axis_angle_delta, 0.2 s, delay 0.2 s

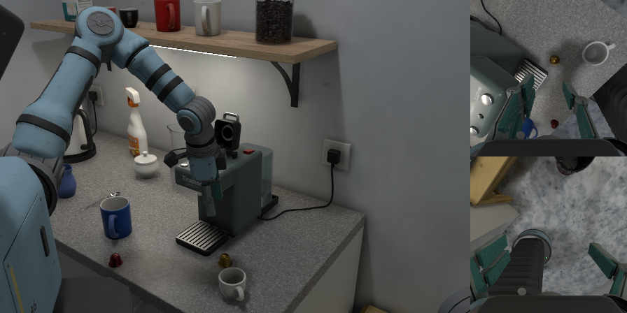R 552 -213 149, 0 0 -100, 0 -100 0, 120. L 358 392 195, 13 20 -97, -18 -96 -22, 47. Camera 274 -481 698, 14 90 -41, 99 -16 -1

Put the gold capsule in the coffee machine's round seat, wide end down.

right position: 0.0 0.0 0.0; rotation: 0.26 0.96 -0.05 0.1; gripper: 12.0
left position: 1.2 0.1 -8.9; rotation: -0.57 -0.23 0.79 8.2
